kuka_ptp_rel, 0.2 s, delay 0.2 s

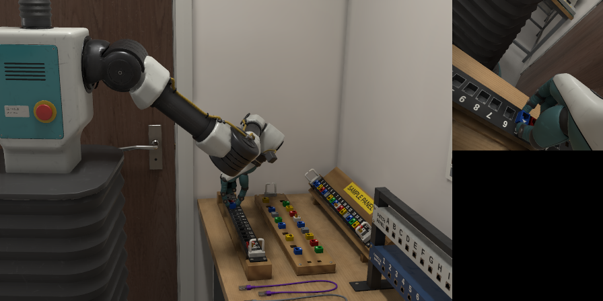R joints 9 48 80 85 -103 -102, 336 -433 62, 0 4 -100, -17 98 4, 6, tips 15 32 124, 16 62 125, 6 45 63, -10 43 56, -22 42 51. Torso joints 444. Base. Camera -1207 -419 677, 96 0 -28, 1 -100 1

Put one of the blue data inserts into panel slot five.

GRIP(13.5)
SET_thumb({thumb_x -0.1, thumb_y -1.6, thumb_z 0.0})
SET_index({index_x -0.2, index_y 2.7, index_z 0.0})
